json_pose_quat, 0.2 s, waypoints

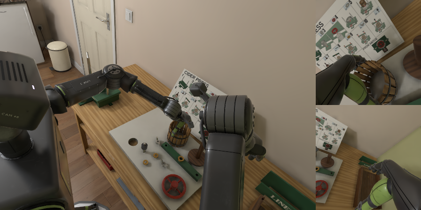R 487 -221 463, 0 0 -100, 100 0 0, 96, tips 15 -12 123, 21 106 124, 4 106 125, -13 107 122, -28 104 102. L 639 129 111, -1 0 -100, -95 -31 1, 96, tips 16 15 121, 21 -110 121, 4 -110 124, -13 -107 121, -28 -104 103. Base. Camera 172 -366 856, 39 63 -67, 90 -42 12
{"right": {"position": [0.487, -0.221, 0.463], "rotation": [0.001, -0.707, -0.707, 0.000], "gripper": 0.096, "thumb": [0.015, -0.012, 0.123], "index": [0.021, 0.106, 0.124], "middle": [0.004, 0.106, 0.125], "ring": [-0.013, 0.107, 0.122], "little": [-0.028, 0.104, 0.102]}, "left": {"position": [0.639, 0.129, 0.111], "rotation": [0.003, 0.808, -0.589, -0.007], "gripper": 0.096, "thumb": [0.016, 0.015, 0.121], "index": [0.021, -0.110, 0.121], "middle": [0.004, -0.110, 0.124], "ring": [-0.013, -0.107, 0.121], "little": [-0.028, -0.104, 0.103]}, "base": [0.000, 0.000, 0.000]}

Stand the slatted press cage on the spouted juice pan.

{"right": {"position": [0.488, -0.221, 0.463], "rotation": [0.000, -0.707, -0.707, 0.001]}, "left": {"position": [0.635, 0.140, 0.138], "rotation": [0.000, 0.808, -0.590, -0.005], "gripper": 0.094, "thumb": [0.013, -0.012, 0.125], "index": [0.020, -0.094, 0.126], "middle": [0.004, -0.097, 0.126], "ring": [-0.012, -0.100, 0.123], "little": [-0.028, -0.103, 0.104]}}
